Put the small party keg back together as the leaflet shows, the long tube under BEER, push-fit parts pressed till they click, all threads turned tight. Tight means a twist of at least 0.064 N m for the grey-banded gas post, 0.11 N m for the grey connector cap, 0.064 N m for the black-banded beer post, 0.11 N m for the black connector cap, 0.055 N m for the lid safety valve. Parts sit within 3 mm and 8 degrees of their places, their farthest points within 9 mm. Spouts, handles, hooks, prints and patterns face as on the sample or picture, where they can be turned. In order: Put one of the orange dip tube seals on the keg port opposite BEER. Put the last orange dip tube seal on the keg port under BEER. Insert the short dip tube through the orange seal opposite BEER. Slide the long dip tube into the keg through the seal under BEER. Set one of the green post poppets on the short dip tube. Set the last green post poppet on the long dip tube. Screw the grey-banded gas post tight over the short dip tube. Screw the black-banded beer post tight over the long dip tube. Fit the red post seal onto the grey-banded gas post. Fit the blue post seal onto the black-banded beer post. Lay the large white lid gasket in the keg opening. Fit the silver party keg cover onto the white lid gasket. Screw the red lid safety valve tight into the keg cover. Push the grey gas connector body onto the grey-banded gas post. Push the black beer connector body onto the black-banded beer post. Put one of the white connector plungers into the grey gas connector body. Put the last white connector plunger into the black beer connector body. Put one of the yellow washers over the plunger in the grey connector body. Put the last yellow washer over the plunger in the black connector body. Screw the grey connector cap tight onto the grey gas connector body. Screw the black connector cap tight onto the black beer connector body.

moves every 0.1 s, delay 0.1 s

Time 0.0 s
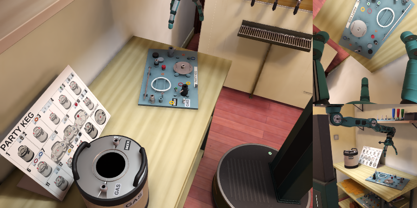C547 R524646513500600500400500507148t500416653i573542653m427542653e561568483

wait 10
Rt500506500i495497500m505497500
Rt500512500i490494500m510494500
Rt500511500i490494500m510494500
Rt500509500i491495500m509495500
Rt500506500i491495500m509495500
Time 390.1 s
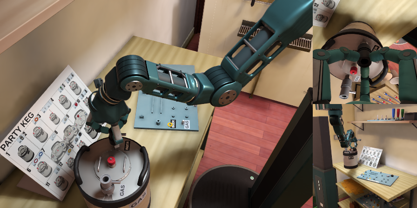C547 R470656367502600500599498490022t500481635i516509635m483510635e542626385

R501510500i478486480m523485479
R500513500i478486481m523485479
R500515500i478486481m523485479
R500517500
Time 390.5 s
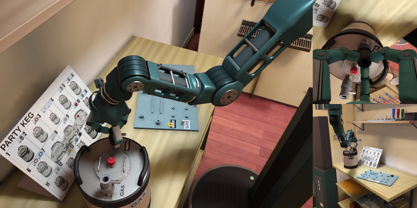C547 R470656367500600500599500490022t500480635i516509635m483510635e542626386

R500520500
R500522500
R501523499
R501523499m523486481
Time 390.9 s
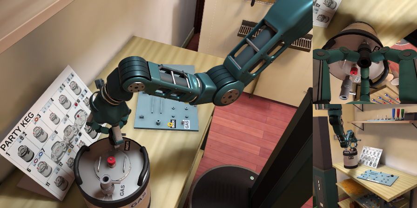C547 R470656367500600500599500490022t500480634i516509633m483510634e543626386

hold
hold
R501518500
R501513500
R501509499
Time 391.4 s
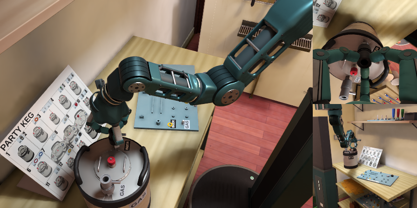C547 R470656367500600500599500490022t500480634i516509633m483510634e543626386

R501504499
R501500500
R501496500
R501496500i477487480
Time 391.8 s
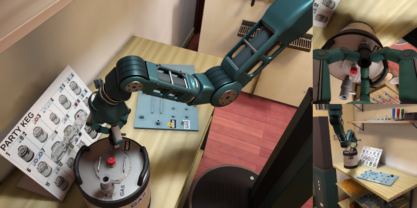C547 R470656367502600500599498490022t500481635i516509635m483510635e542626385

hold
hold
Rt500509494i487492491m513492491
Rt500500499i499500500m501500500
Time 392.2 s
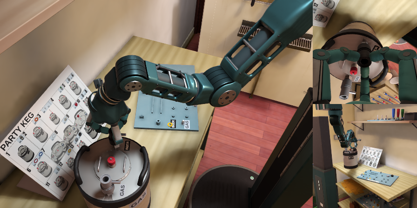C547 R470656367502600500599498490021t500481635i516509635m484510636e542626386

Rt500499500i501500500m499500500
Rt500498500i501501500m499501500
Rt500498499i501501499m499501499
Rt500498499i502501499m498501499
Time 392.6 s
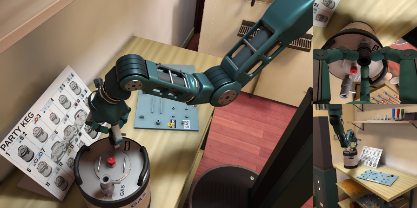C547 R470655367502600500599498490027t500477635i518510636m482511636e542626385

Rt500494500i505503500m495503500
R500500500t500495501i505503501
Rt500497501
hold
Ri501501500
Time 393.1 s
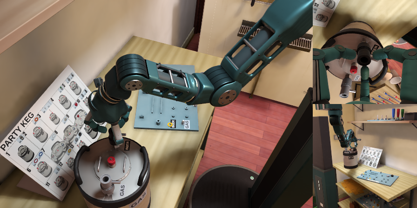C547 R470655367502600500599498490037t500472636i523513636m477513636e542626385

hold
R501495503500501500500
R503486509500503500500
R508484521500506500500
R515493537500510500500
